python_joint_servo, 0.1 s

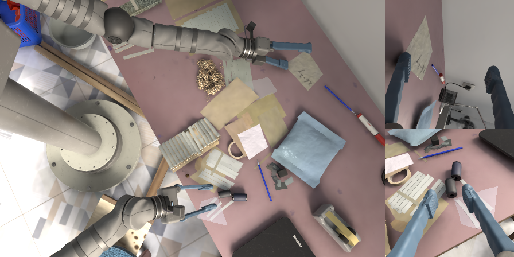R joints 40 40 -68 95 14 -39 -111, 666 -138 794, 80 33 -50, 37 -93 -1, 42. L joints 40 6 7 41 5 -5 -93, 856 371 816, 96 15 -23, 23 4 97, 123. Camera 615 -126 1750, -4 19 -98, 98 21 0
right.servo_j([0.699, 0.697, -1.189, 1.652, 0.246, -0.680, -1.943])
right.gripper.move(0.042)
left.servo_j([0.693, 0.100, 0.127, 0.716, 0.089, -0.091, -1.619])
left.gripper.move(0.123)

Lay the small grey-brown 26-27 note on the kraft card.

right.servo_j([0.699, 0.696, -1.189, 1.653, 0.245, -0.682, -1.942])
left.servo_j([0.572, 0.080, 0.148, 0.922, 0.102, -0.190, -1.593])
left.gripper.move(0.124)
